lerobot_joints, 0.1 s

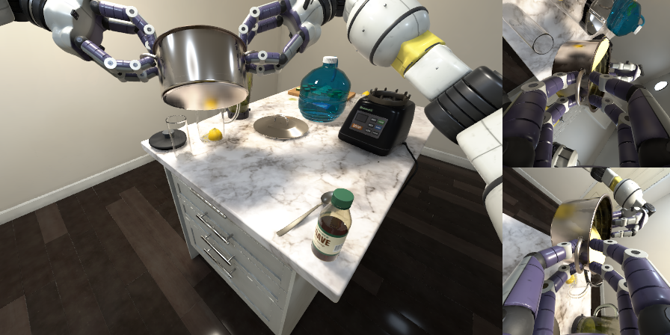R joints 103 22 -67 42 141 -95 -25, 843 -113 326, -19 88 -43, 53 46 71, 17, tips 28 -23 235, 29 19 234, -29 18 233, -29 -23 235. L joints 114 29 -100 48 -11 87 -35, 838 149 325, -16 -90 -40, 55 -41 73, 15, tips 30 18 232, 29 -23 233, -29 -25 233, -29 18 231. Torso joints 445. Camera 164 -14 416, 80 -13 -58, -16 -99 0
{"right_j1.pos": 103.0, "right_j2.pos": 22.2, "right_j3.pos": -67.2, "right_j4.pos": 42.2, "right_j5.pos": 141.2, "right_j6.pos": -95.5, "right_j7.pos": -24.9, "right_grip.pos": 8, "right_thumb_x.pos": 27.9, "right_thumb_y.pos": -23.3, "right_thumb_z.pos": 234.8, "right_index_x.pos": 29.5, "right_index_y.pos": 18.9, "right_index_z.pos": 233.7, "right_middle_x.pos": -29.5, "right_middle_y.pos": 18.2, "right_middle_z.pos": 232.9, "right_ring_x.pos": -29.5, "right_ring_y.pos": -22.9, "right_ring_z.pos": 234.9, "left_j1.pos": 114.3, "left_j2.pos": 29.0, "left_j3.pos": -99.9, "left_j4.pos": 48.5, "left_j5.pos": -10.8, "left_j6.pos": 87.2, "left_j7.pos": -34.9, "left_grip.pos": 8, "left_thumb_x.pos": 29.7, "left_thumb_y.pos": 17.9, "left_thumb_z.pos": 232.2, "left_index_x.pos": 29.5, "left_index_y.pos": -23.0, "left_index_z.pos": 232.5, "left_middle_x.pos": -29.5, "left_middle_y.pos": -24.8, "left_middle_z.pos": 233.0, "left_ring_x.pos": -29.5, "left_ring_y.pos": 18.4, "left_ring_z.pos": 231.0, "t1.pos": 445.4}

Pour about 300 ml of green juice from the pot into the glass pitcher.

{"right_j1.pos": 103.5, "right_j2.pos": 21.2, "right_j3.pos": -67.7, "right_j4.pos": 39.9, "right_j5.pos": 142.3, "right_j6.pos": -97.1, "right_j7.pos": -24.7, "right_grip.pos": 1, "right_thumb_x.pos": 29.5, "right_thumb_y.pos": 0.1, "right_thumb_z.pos": 224.7, "right_index_x.pos": 29.5, "right_index_y.pos": -10.3, "right_index_z.pos": 219.8, "right_middle_x.pos": -29.5, "right_middle_y.pos": -8.5, "right_middle_z.pos": 220.8, "right_ring_x.pos": -29.5, "right_ring_y.pos": 9.9, "right_ring_z.pos": 219.5, "left_j1.pos": 114.6, "left_j2.pos": 28.2, "left_j3.pos": -100.3, "left_j4.pos": 46.9, "left_j5.pos": -10.6, "left_j6.pos": 88.8, "left_j7.pos": -33.5, "left_grip.pos": 0, "left_thumb_x.pos": 29.7, "left_thumb_y.pos": 6.9, "left_thumb_z.pos": 227.2, "left_index_x.pos": 29.5, "left_index_y.pos": 5.0, "left_index_z.pos": 218.5, "left_middle_x.pos": -29.5, "left_middle_y.pos": 5.2, "left_middle_z.pos": 219.1, "left_ring_x.pos": -29.5, "left_ring_y.pos": 2.2, "left_ring_z.pos": 224.8, "t1.pos": 445.3}
